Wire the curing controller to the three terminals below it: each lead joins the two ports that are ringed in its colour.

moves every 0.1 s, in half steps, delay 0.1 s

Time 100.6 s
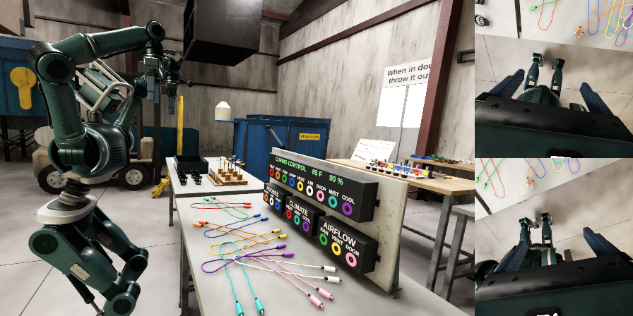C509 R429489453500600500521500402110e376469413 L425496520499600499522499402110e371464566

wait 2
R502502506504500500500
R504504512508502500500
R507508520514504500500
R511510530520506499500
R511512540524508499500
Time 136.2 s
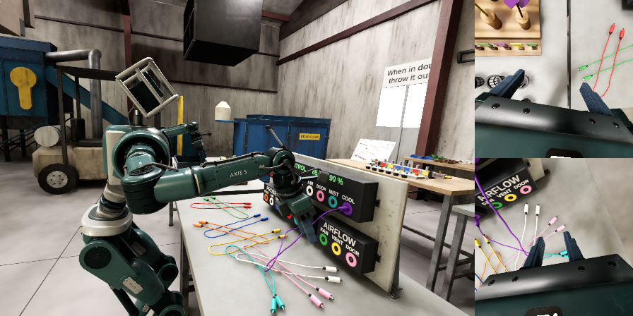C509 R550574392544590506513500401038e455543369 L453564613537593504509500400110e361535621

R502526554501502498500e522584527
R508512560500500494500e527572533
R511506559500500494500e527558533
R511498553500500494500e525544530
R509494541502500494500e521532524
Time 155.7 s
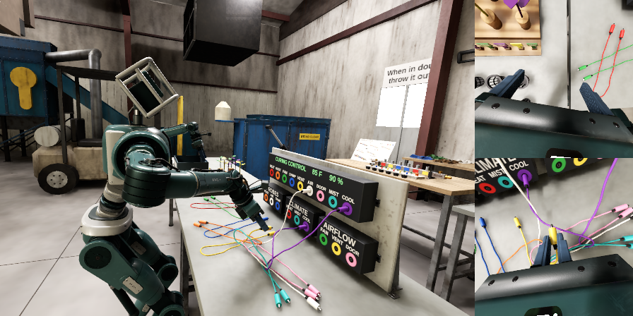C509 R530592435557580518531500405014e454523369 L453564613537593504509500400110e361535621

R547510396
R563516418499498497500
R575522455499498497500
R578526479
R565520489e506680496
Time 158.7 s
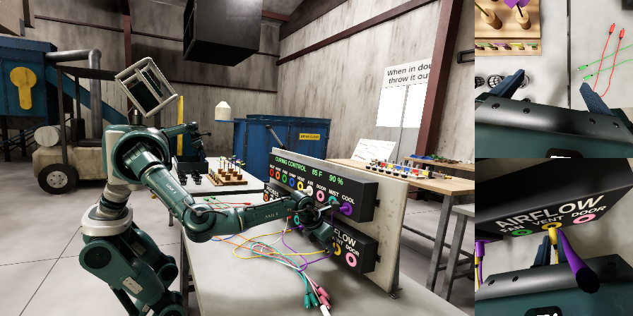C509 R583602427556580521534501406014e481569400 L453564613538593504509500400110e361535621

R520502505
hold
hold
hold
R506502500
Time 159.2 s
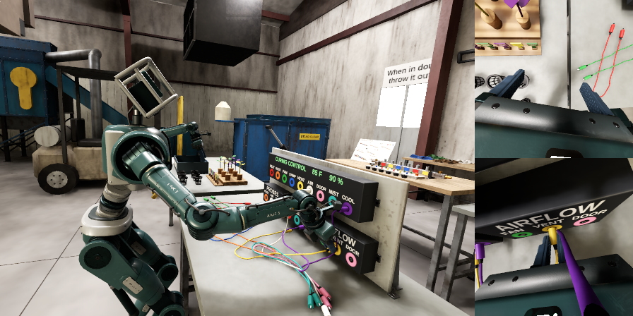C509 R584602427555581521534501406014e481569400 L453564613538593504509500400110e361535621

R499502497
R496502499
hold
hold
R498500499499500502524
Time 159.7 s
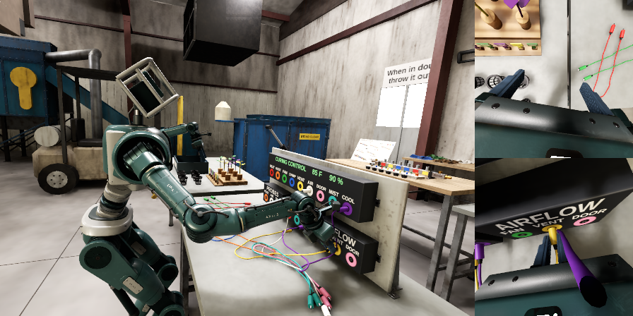C509 R583602428558579521533500406014e480570399 L453564613537593504509500400110e361535621

hold
hold
hold
hold
hold
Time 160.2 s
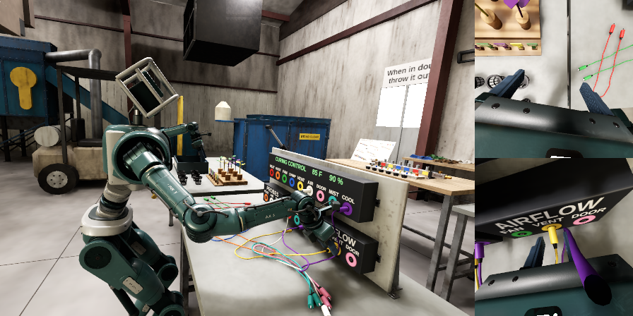C509 R583602427557580520533500406038e480570399 L453564613537593504509500400110e361535621

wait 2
R498500499
R481498493
R459494485
R430488475
R407482469
R395480472
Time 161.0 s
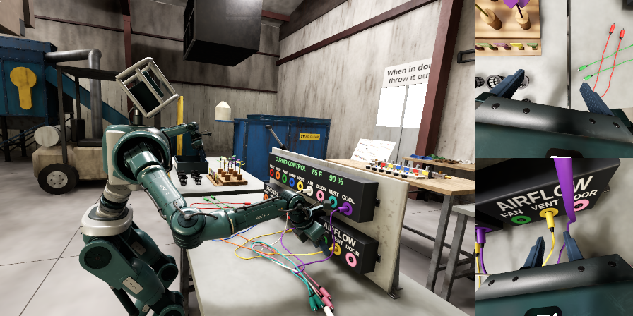C509 R570600422557580520533500406038e469568386 L453564613537593504509500400110e361535621

R395480478499500502500e421424413
R403478500e438406429
R412474528501500504500e457400449
R419476556500498506500e476434472
R427476580e498496499
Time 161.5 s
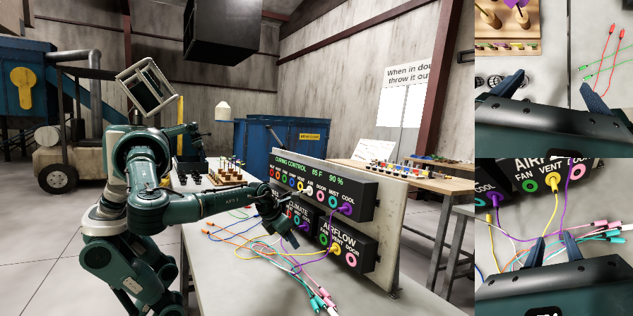C509 R545594425555581520533500406038e455547370 L453564613537593504509500400110e361535621

R437478601498500506500e522554523
R449482614500500506500e543586545
R460488619500498506500
R472496626498498506500
R490502624498500506500
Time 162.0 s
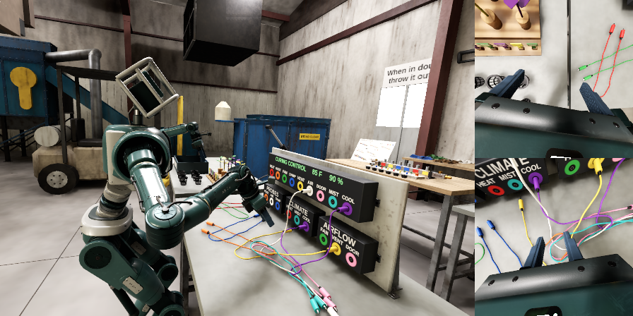C509 R532590454551584519534500406038e466567383 L453564613537593504509500400110e361535621

R523508614498500506500
R557516603498500506500
R585522583498500506500
R598532564499500504500
R595544548499498502500
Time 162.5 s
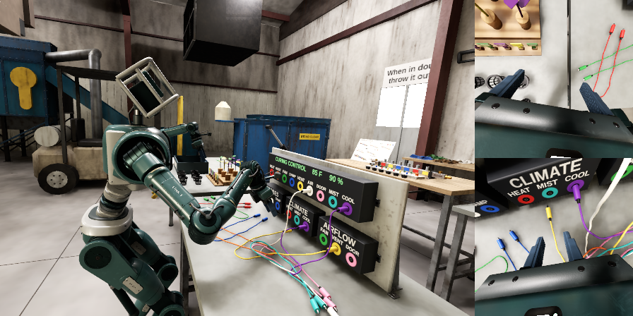C509 R547595479547586516533500406038e484576412 L453564613537593504509500400110e361535621

R580554537501500503500
R558550521
R537540511
R517522500501500498500
hold
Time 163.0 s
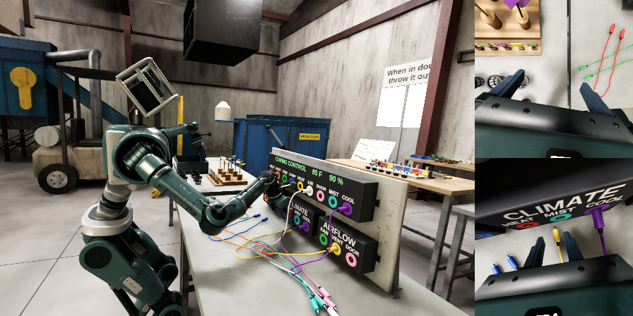C509 R560605486546587517534500406038e487577422 L453564613537593504509500400110e361535621

hold
hold
hold
R503518499
R503534499500502500500
R502542501
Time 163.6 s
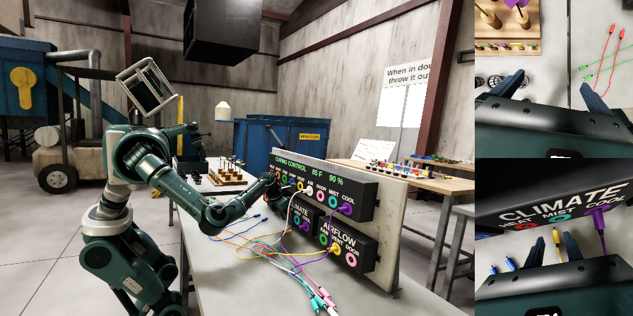C509 R561608485547587517533500406038e486578422 L453564613537593504509500400110e361535621

R503538499501502498500
R501532498
R500528500
hold
R500506500
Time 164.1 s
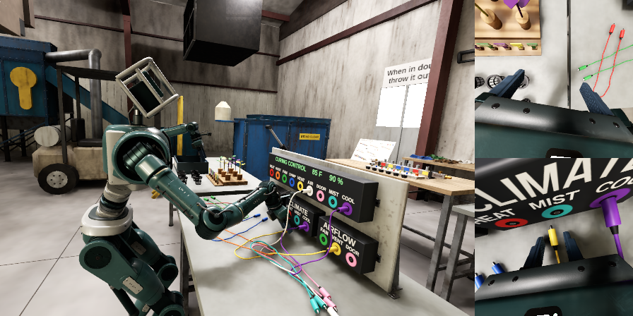C509 R561616485547587516532500405038e484581422 L453564613537593504509500400110e361535621

hold
hold
hold
R500500500500500500463
hold
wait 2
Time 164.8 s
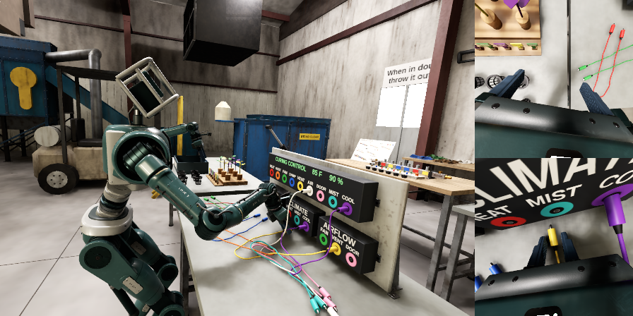C509 R561616485548586516532500405020e484581422 L453564613537593504509500400110e361535621

hold
hold
hold
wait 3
R485492495
R470478489
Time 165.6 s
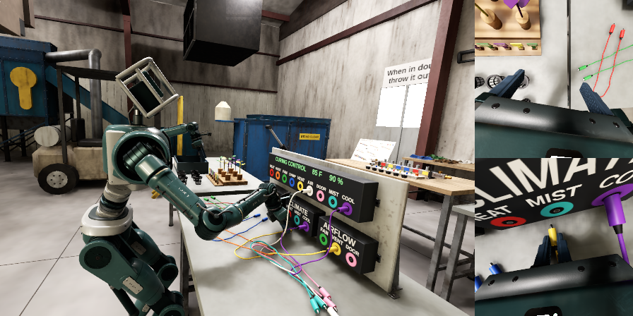C509 R560616485547586516532500405013e483581421 L453564613537593504509500400110e361535621

R467450484
R469422485
R476398485
R480390484e522460485
R482384485
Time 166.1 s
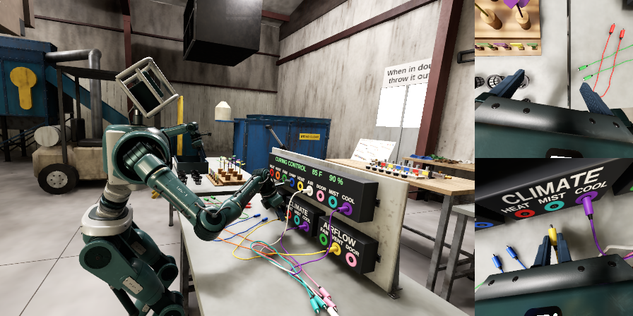C509 R552595480548586516532500405013e485575415 L453564613537593504509500400110e361535621

R480386484
R482384485500498500500
R490390486
R517416495501500498500
R542446508
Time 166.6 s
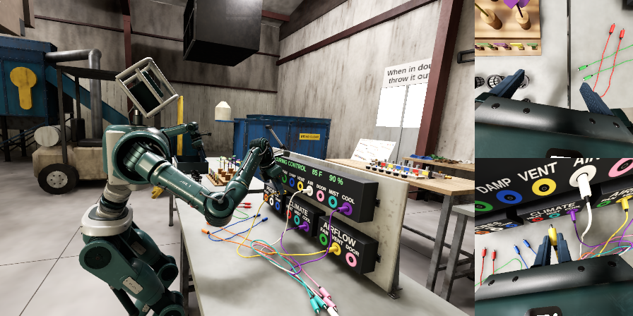C509 R550567477548586517533500406013e492564417 L453564613537593504509500400110e361535621

R548480513
R538502511
R521510507
hold
R500500500
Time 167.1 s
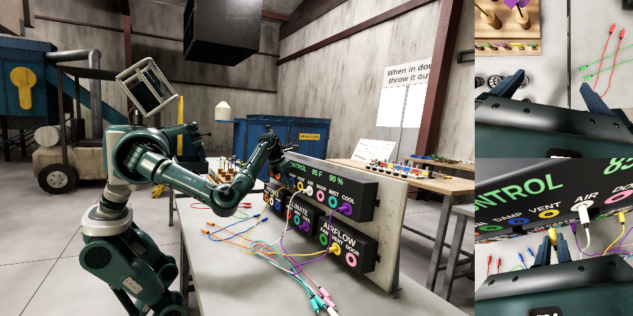C509 R558565480548586517533500406013e495561421 L453564613537593504509500400110e361535621

hold
hold
R508500503
R517500506
R521500507
R519500507498498499500
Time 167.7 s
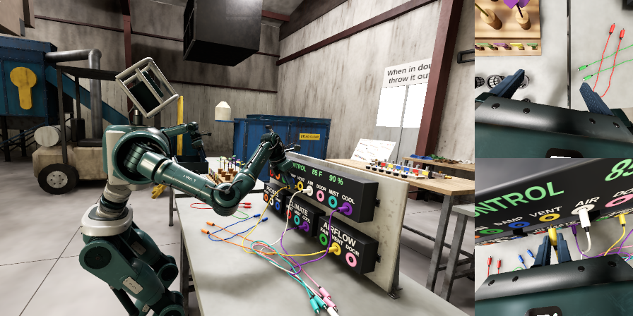C509 R561566480548586517533500406013e495560423 L453564613537593504509500400110e361535621

R518498504
R520498505
R519500507
R519500507
R523500508
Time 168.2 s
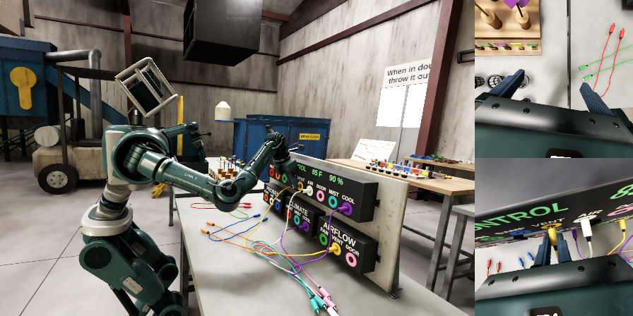C509 R564565481547587516534499406013e496558426 L453564613538593504509500400110e361535621

R525500507
hold
hold
hold
R506502502
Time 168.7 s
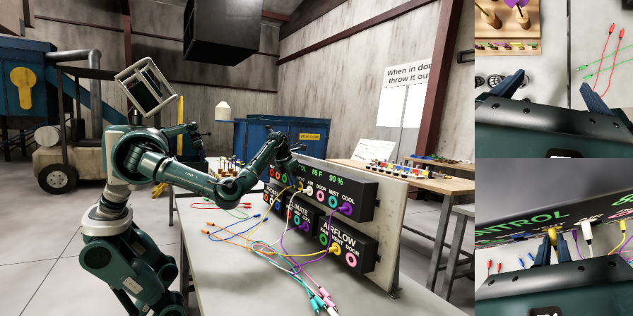C509 R565565482546587516534499406013e497557427 L453563613538593504509500400110e361535621

R498502499
R496502499
hold
hold
R496500499500500500525
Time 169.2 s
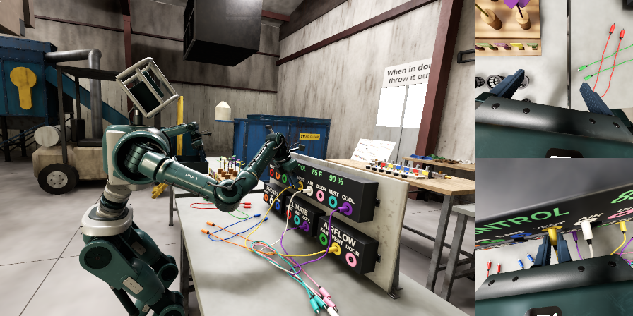C509 R565565482549586517533499406013e496559426 L453564613537593504509500400110e361535621

hold
hold
R500500500
hold
hold
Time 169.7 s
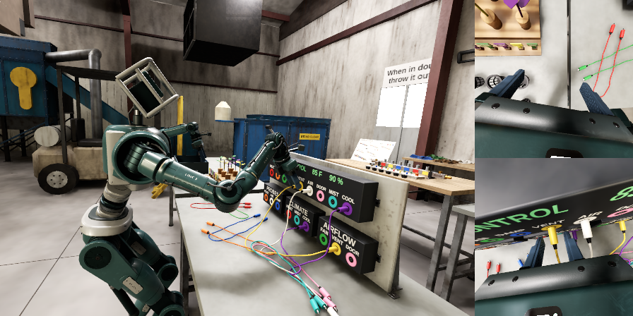C509 R565565482549586517533499406038e496559425 L453564613537593504509500400110e361535621

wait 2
R496498499
R483488494
R467474491
R443454493501496503500
R425442501501488503500e499478472
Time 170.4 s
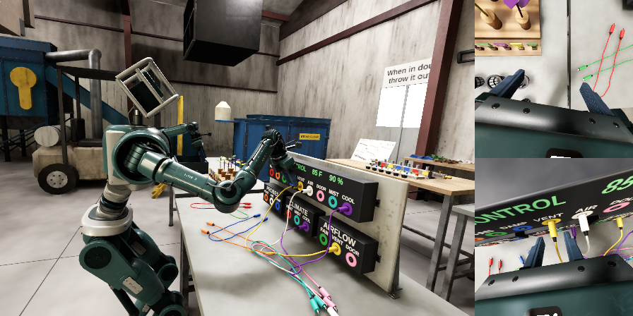C509 R558560480548586517534500406038e496558423 L453564613537593504509500400110e361535621

R427454538500470500500e505458474
R441488572499456502500e506470494
R462546578499458504500e500508506
R476592562499468502500
R484618545500476500500
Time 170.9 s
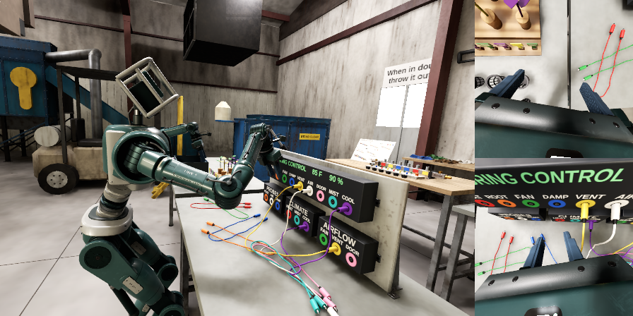C509 R545564494540587530560500420038e496557421 L453564614537593503509500400110e361535621

R486622540500480500500
R488620540499482502500e475562506
R487616542500484500500e474560514
R486608546500490500500e478552520
R483594547500494500500
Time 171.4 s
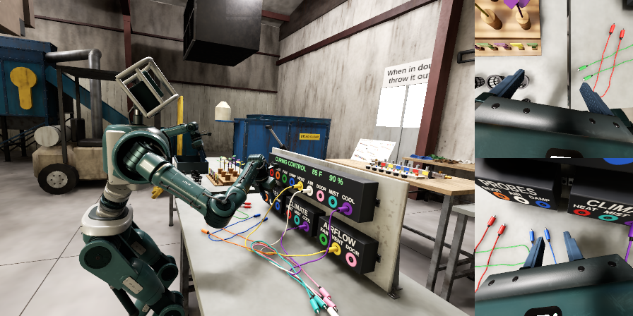C509 R541595505535587536572500430038e489573423 L453564613537593504509500400110e361535621

R488570540500496500500
R490546528
R495520515
R498506506
hold
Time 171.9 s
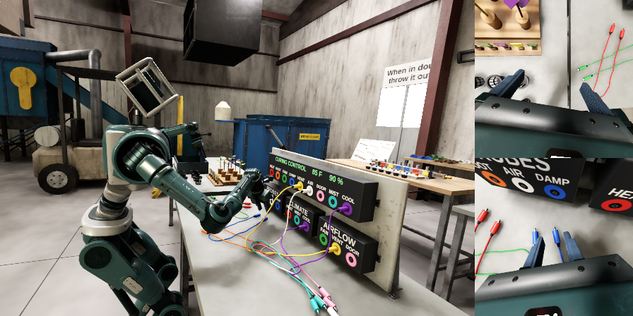C509 R538605512534587536573500432038e488577427 L453564613537593504509500400110e361535621

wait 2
R504518501500498500500
R508536503500496500500
R506544502500496500500
R504538501
R503532499
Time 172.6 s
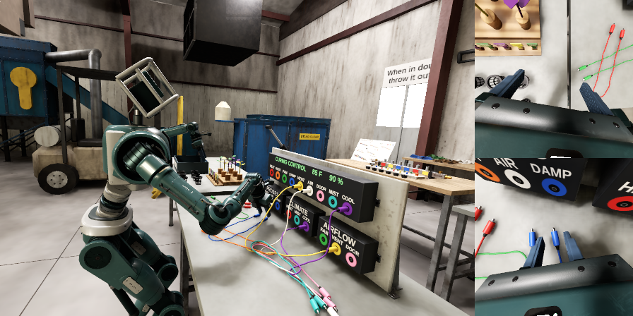C509 R539612512533587537575500433038e486580427 L453564613537593504509500400110e361535621

R503526499
R500518500
R500508500
hold
hold
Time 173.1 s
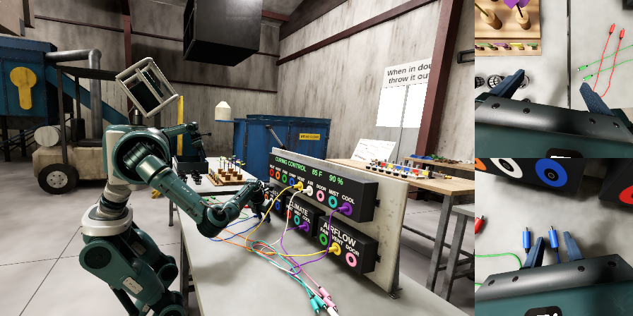C509 R540617512533587537575500433038e485581427 L453564613537593504509500400110e361535621

hold
R500500500500500500462
hold
hold
hold
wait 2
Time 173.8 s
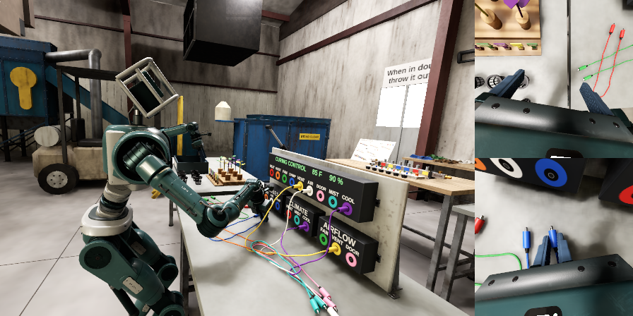C509 R540617512533587537575500433014e485581427 L453564613537593504509500400110e361535621

hold
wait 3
R497478501
R495452502
R492420506500506500500
R486406510500518500500
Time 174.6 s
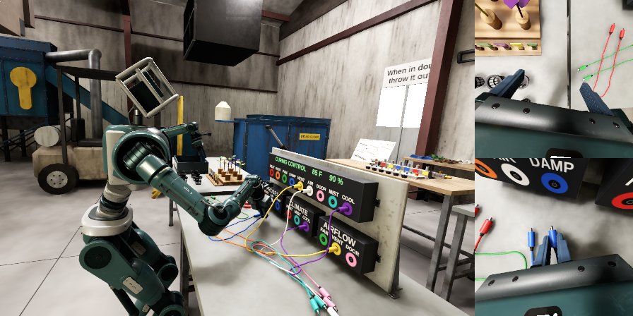C509 R539608512534587537574500432013e487578428 L453564613537593504509500400110e361535621

R481422512500540500500
R485456514503558499500
R510500519503558499500
R538526524501550498500
R548532521500530500500
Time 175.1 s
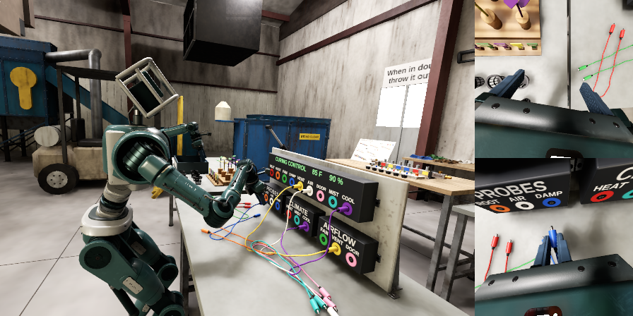C509 R540600517547586520538500408013e489577440 L453564613537593504509500400110e361535621

R541524517500512500500
R525512509
hold
hold
hold
hold
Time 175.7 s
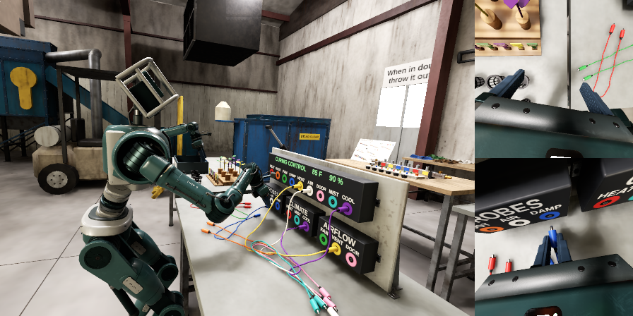C509 R545603519548586517533500406013e489577444 L453564613537593504509500400110e361535621

R508500503
R516500503499500502500
R519500507
R519500507
R519500507
R520500505e507486509
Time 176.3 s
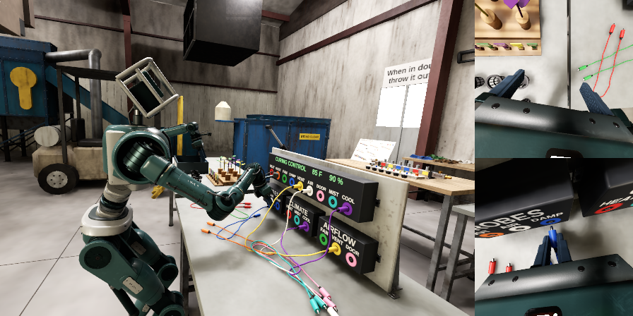C509 R549603520547586517533500406013e490575447 L453564613537593504509500400110e361535621

R517500506
R519498507
R521500507
R523500508
hold
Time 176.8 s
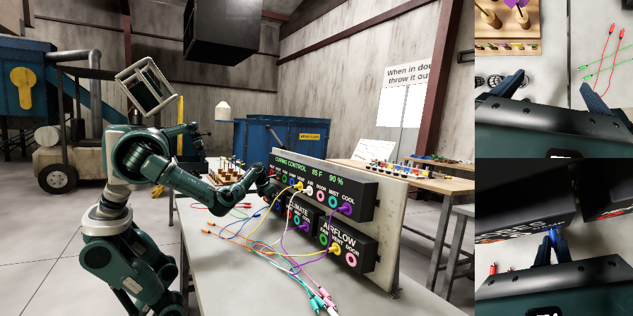C509 R551603521546587516533500406013e491572449 L453564613538593504509500400110e361535621

R518500504
hold
hold
R506500502
R496500499
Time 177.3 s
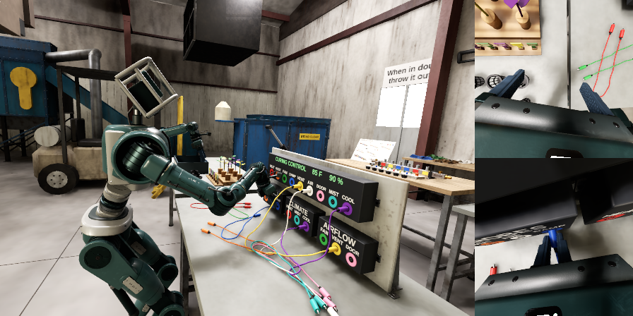C509 R552603521546587516533500406013e491572449 L453564613537593504509500400110e361535621

R494500498
hold
hold
hold
R500500500500500500500
hold
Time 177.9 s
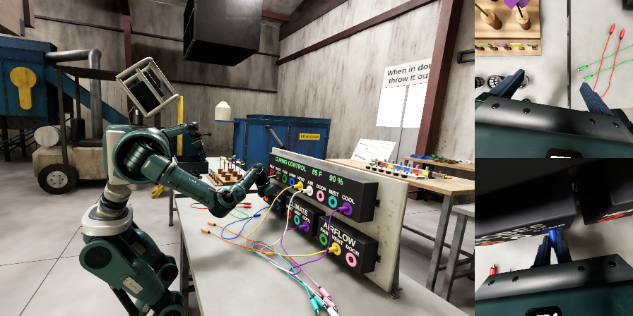C509 R552603521548586517533500406013e491573448 L453564613537593504509500400110e361535621

hold
hold
R498500499500500500525
hold
hold
hold
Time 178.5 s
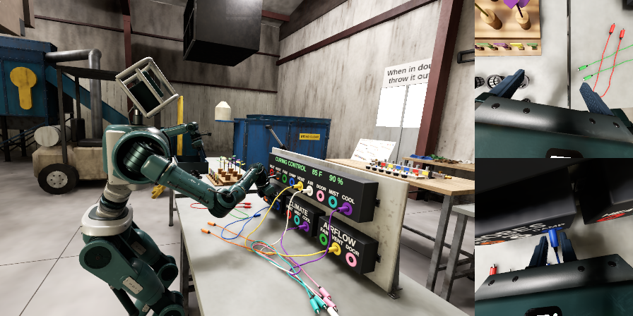C509 R552603521548586517533500406034e491573448 L453564613537593504509500400110e361535621

hold
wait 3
R492494497
R475480491
R453466488499498502500
R426452489499490502500
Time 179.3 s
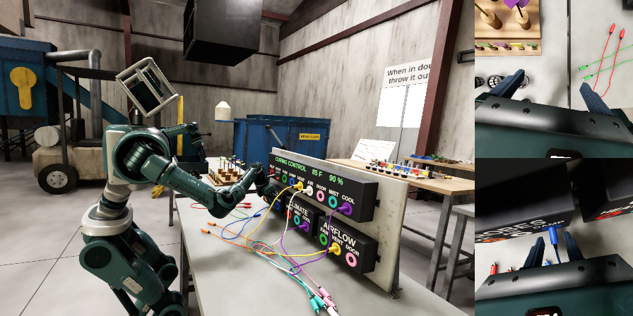C509 R548600520548586517534500406038e491574446 L453564613537593504509500400110e361535621

R414462497497478501500
R423508513497466501500
R445550523499464502500
R472562518499478502500
R491546507500492500500
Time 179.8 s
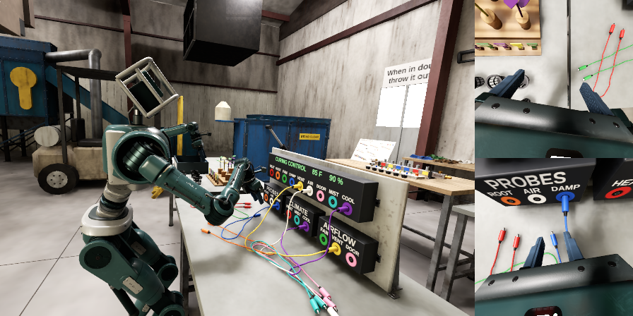C509 R531601522541587527554500416038e487579440 L453564613537593504509500400110e361535621

R499522502
hold
hold
hold
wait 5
R504518501500498500500
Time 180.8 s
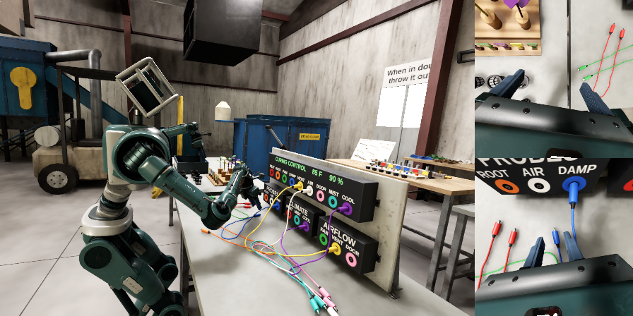C509 R530605522541587527555500417038e487580439 L453564613537593504509500400110e361535621

R504534501
R504542501500498500500
R502538501
R502534501
R500528500
